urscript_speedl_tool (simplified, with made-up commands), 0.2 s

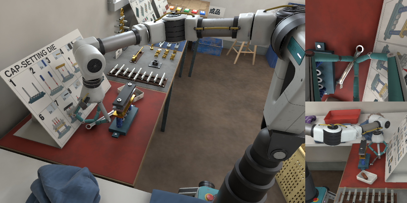R -174 607 618, -3 100 2, -78 -3 63, 4, tips 0 -15 167, 4 2 166, -4 3 166. Base. Camera 597, 6 60 80, 100 -9 0

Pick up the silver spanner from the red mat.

speedl(in_tool([0.039, -0.015, -0.005, 0.01, 0.01, -0.11]), a=5)
rq_move(253)
set_thumb([0.000, 0.008, -0.003])
set_index([-0.007, -0.008, -0.006])
set_middle([0.008, -0.006, -0.006])
set_base([0.000, 0.000, 0.00])
